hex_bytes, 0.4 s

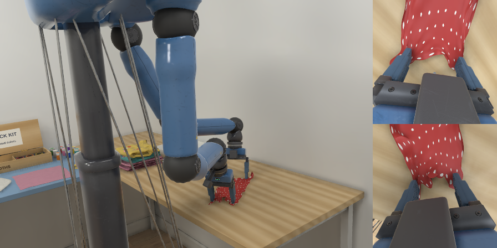R 99 551 1229, 10 96 26, 93 0 -37, 71. L 176 551 1458, -8 97 -25, -96 0 29, 91. Base. Camera 1368, -1 20 98, 100 7 0

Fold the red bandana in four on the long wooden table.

7DF8147F67F880981322480080080080080080006A800800800
